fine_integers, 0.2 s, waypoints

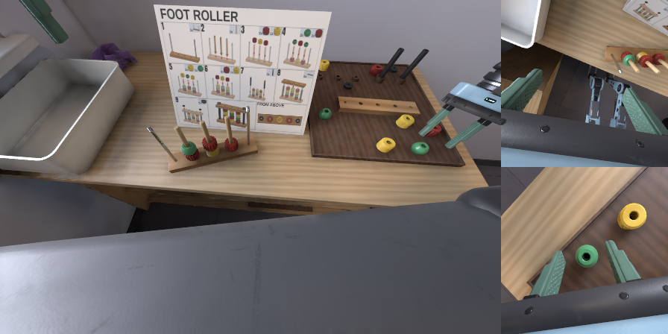R 429 -536 840, -31 30 -90, 67 74 2, 56. L 498 295 1086, -9 0 -100, 0 -100 0, 110. Base. Head -6 63. Camera 203 -6 1204, 45 -4 -89, -10 -100 0
42871,-53584,84030,-9774,-25411,-2433,5633,49826,29467,108560,-31378,-9,1369,11000,0,0,0,-972,10983

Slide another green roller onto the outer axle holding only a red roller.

42937,-53971,83135,-9551,-25548,-2228,5633,49826,29502,108519,-31378,-12,1380,11000,-20,-9,0,-970,10981
